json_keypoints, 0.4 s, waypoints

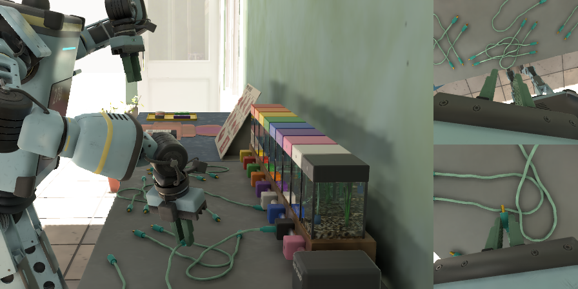R 424 -401 876, 18 30 -94, 87 -50 0, 12. L 278 144 1173, 19 -9 -98, -45 -89 0, 30. Base. Camera 420 -1527 1294, 6 98 -19, 100 -6 1
{"right": {"points": [402.5, -436.7, 988.2, 409.7, -393.1, 875.5, 437.4, -409.2, 875.6]}, "left": {"points": [255.1, 155.3, 1290.7, 267.0, 121.8, 1173.4, 289.5, 166.4, 1173.5]}, "base": [0.0, 0.0, 0.000]}

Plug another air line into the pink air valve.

{"right": {"points": [462.4, -442.2, 990.9, 494.1, -413.7, 878.3, 503.7, -431.4, 878.3]}, "left": {"points": [255.2, 155.5, 1290.7, 267.0, 122.0, 1173.4, 289.5, 166.6, 1173.6]}, "base": [0.2, 0.0, 0.000]}
